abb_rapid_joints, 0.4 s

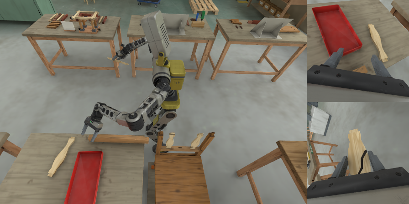R joints 39 90 -52 119 -133 43 98, 479 -403 974, 74 -4 -68, -52 -67 -53, 57. L joints 100 61 -115 99 43 -82 -77, 527 453 977, 41 63 -66, 82 -57 -3, 80. Torso joints 424. Base. Camera 143 894 1870, -4 -64 -77, -100 1 4
T_ROB_R: MoveAbsJ [39.4,89.5,-52.0,119.1,-132.6,42.8,97.8], vmax, fine, tool0;
T_ROB_R: g_MoveTo 57.1;
T_ROB_L: MoveAbsJ [100.0,60.8,-115.0,99.4,43.0,-82.0,-76.6], vmax, fine, tool0;
T_ROB_L: g_MoveTo 79.8;
Set_torso [424.0];
Set_base [0.0,0.0,0.0];

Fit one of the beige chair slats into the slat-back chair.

T_ROB_R: MoveAbsJ [39.4,89.9,-52.0,119.5,-132.7,42.6,98.0], vmax, fine, tool0;
T_ROB_R: g_MoveTo 47.2;
T_ROB_L: MoveAbsJ [100.1,61.0,-115.0,99.7,42.9,-82.2,-76.6], vmax, fine, tool0;
Set_base [111.1,3.0,3.2];
